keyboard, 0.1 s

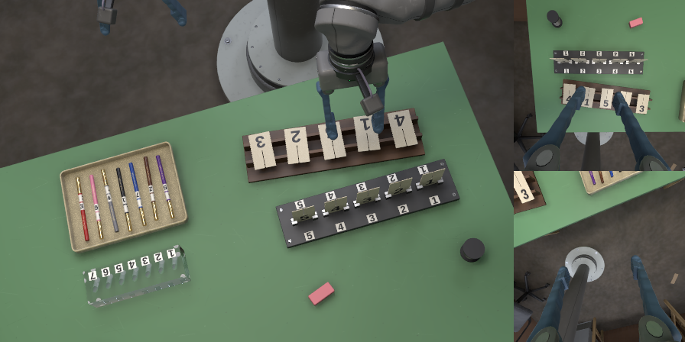R -314 1019 669, 0 100 0, -100 0 -7, 124. L 50 1033 456, 4 97 -24, -99 2 -10, 58. Camera 1195, -10 93 34, 99 11 0

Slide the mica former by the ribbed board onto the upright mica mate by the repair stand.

L> a21 f11 w3 k4 q1 l1 x8
